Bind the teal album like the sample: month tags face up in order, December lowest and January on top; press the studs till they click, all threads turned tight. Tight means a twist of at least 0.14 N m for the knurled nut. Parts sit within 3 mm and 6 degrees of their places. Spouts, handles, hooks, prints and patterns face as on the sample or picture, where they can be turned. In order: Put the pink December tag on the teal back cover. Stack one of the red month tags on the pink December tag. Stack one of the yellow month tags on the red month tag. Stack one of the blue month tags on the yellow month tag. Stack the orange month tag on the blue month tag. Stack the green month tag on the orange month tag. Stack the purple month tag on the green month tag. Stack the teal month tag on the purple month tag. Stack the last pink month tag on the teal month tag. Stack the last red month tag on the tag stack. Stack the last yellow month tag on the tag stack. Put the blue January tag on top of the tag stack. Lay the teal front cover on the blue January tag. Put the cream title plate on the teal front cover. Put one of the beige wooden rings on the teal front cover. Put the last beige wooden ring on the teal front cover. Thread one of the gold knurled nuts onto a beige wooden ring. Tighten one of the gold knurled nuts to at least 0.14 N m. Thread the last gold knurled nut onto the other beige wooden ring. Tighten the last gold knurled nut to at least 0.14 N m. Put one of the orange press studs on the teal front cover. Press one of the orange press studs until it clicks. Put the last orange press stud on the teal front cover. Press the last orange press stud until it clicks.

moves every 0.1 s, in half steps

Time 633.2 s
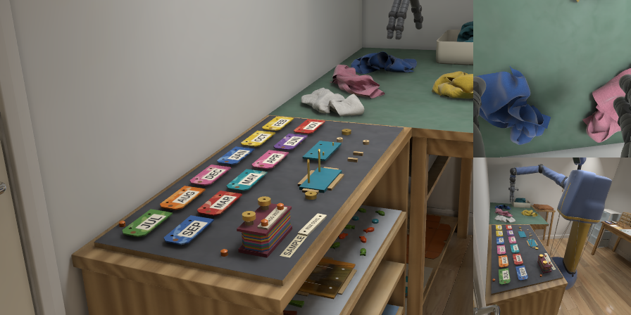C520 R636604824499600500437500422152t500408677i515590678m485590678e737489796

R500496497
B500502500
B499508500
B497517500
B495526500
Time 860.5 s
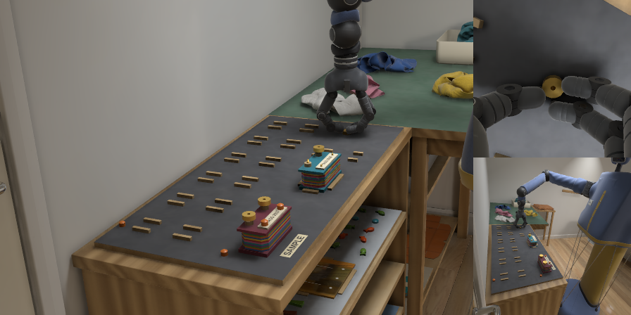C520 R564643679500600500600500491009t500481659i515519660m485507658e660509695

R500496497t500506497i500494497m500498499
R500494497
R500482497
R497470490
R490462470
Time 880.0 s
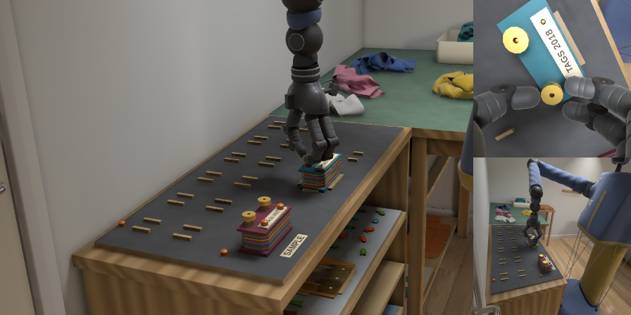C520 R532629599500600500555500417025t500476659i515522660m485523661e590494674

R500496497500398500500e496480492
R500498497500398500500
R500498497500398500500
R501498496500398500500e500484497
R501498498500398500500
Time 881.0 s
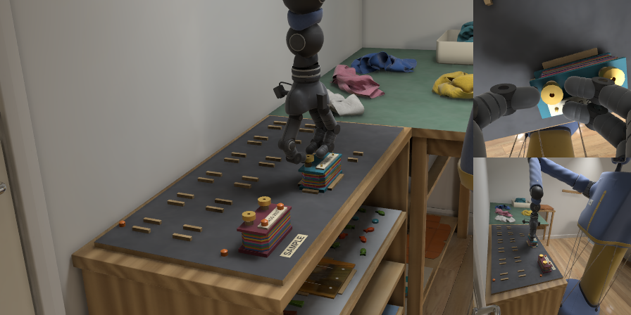C520 R532629599500600500565500576025t500476659i515522660m485523661e587483669

R501498498500398500500
R500498497498398499500
R500496497498398499500e498484493
R500498497500398500500
R501498496500398500500e496480489
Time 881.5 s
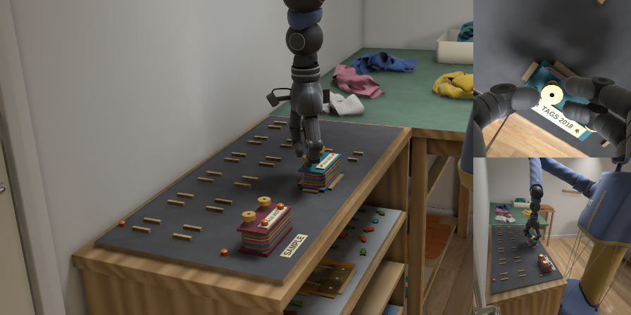C520 R532629599500600500479500598025t500476659i515522660m485523661e586478666

R502498497500400500500
R501496498500430500500
R500496497500470500500
hold
hold
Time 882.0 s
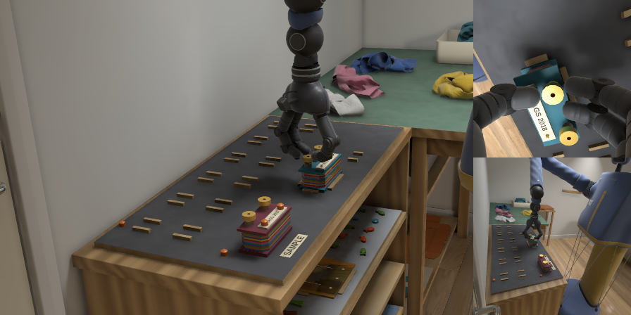C520 R532629599500600500434500576025t500476659i515522660m485523661e585475664

Rt500503500i500498500m500497500
R500500497t500506500i500495500m500494500
R501500498500502500500
Rt500504500i500495500m500494500
R500498500500504500500t500498500i500495500m500494500
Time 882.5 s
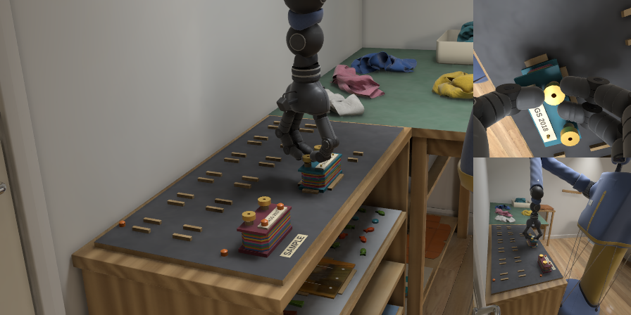C520 R532629599500600500435500576014t500480659i515517660m485516661e585476664

R498498499500506500500i500499500m500499499
R500500497500512500500t500502498i500499499m500498498
R501500496500522500500t500506497i500498498m500497497e500504503
R501498496500552500500t500504498
R500496497502582501500t500504498i500497498m500496498
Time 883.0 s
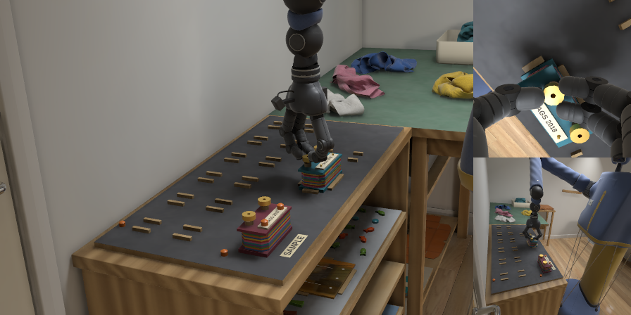C520 R532629599500600500452500588013t500481658i515516660m485516660e585476665

R501498498502598501500e509524515
R501498498500602500500t500504498i500496498m500495497
R501498498500602500500t500505498i500495498m500494497
R502498497500602500500e507524513
R502498497501602498500
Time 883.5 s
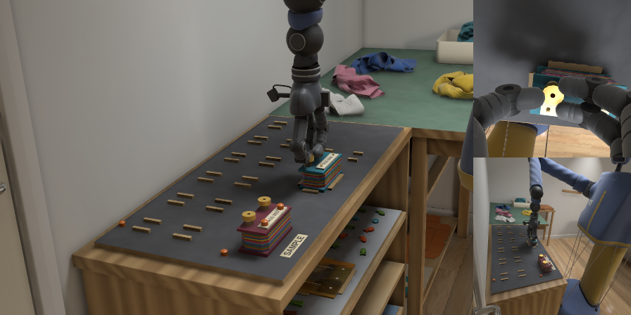C520 R532629599500600500548500588012t500481658i515515660m485515660e588482669

R501498496501602498500
R500500497503602500500e504520511
R501498498502602501500
R501498498502602501500
R501498498500602500500e509522512
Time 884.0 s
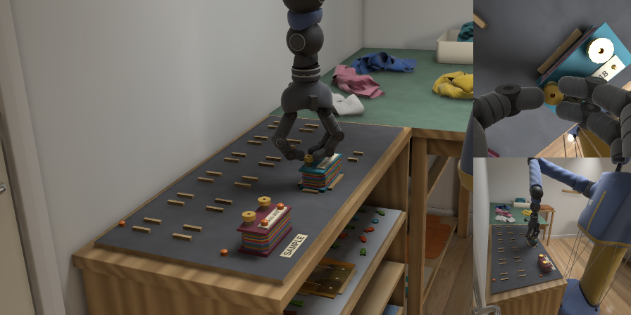C520 R532629599500600500599500515012t500481658i515515660m485515660e589487671

R502498497501600498500
R501498496501600498500
R501498496500602500500e509524512
R500498497500602500500
R501498498500602500500e508522509
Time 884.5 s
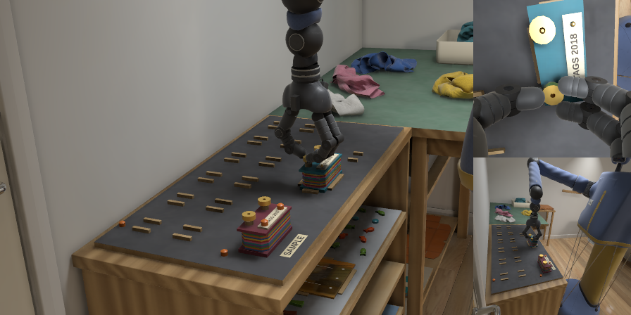C520 R532629599500600500578500438012t500481658i515515660m485515660e590492673

R501498498501602498500
R501498496501602498500e505518506
R501498496500602500500
R501498496502602501500
R501498498503602500500e507520510
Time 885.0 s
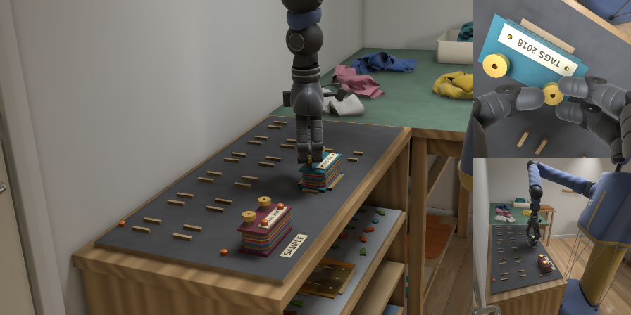C520 R532629599500600500489500401012t500481658i515515660m485515660e592497675

R500498497501600498500
R500498497500600500500e510520510
R501498496500602500500
R500498497502602501500e510520510
R500498497502602501500
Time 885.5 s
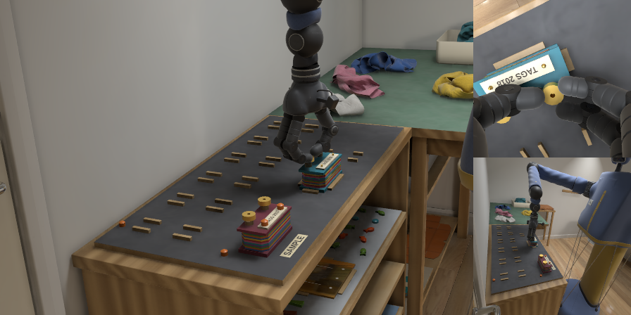C520 R532629599500600500415500448012t500481658i515515660m485515660e593502677

R500498497500602500500e508516506
R501498496500602500500
R500498497501602498500
R501498498501590498500e505516504
R501498498500552500500
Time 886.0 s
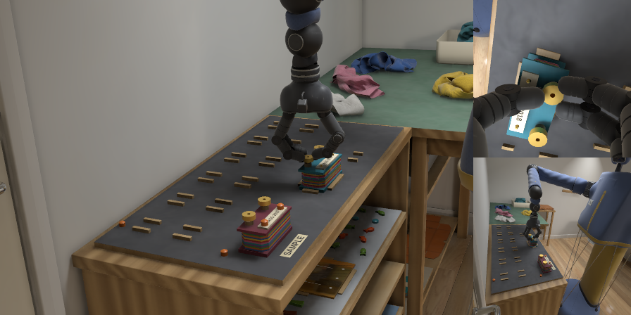C520 R532629599500600500405500530012t500481658i515515660m485515660e593506678

R502498497502518501500
hold
hold
R500498497t500505498i500495497
Rt500502499i500498498m500497498
R500498497500496500500t500499500i500501500m500501500
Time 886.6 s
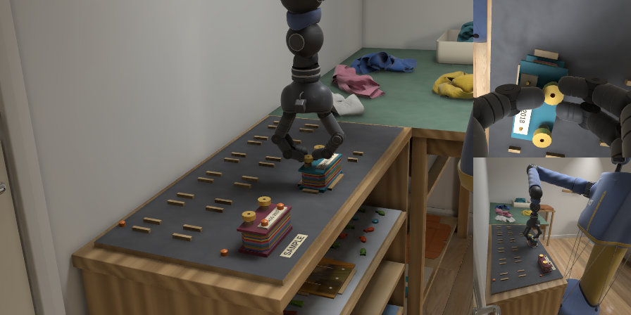C520 R532629599500600500405500532012t500481658i515516660m485515660e593506678

R500498497500490500500t500498500i500502500m500502500
R500496497500480500500t500497500i500503500m500503500
R500498497500450500500t500496500i500504500m500505500
R501498496500420500500i500505500m500506500e503490502
R502498497500406500500
